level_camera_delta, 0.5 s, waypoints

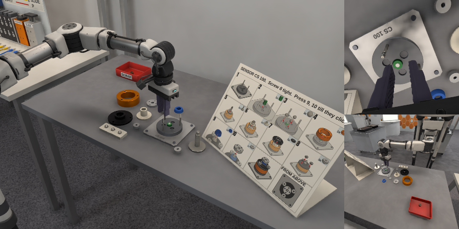R -29 600 900, 0 100 0, -69 0 73, 22. Base. Camera 693, 0 57 82, 100 0 0

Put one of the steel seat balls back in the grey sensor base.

R409508483501619500500 B500500500
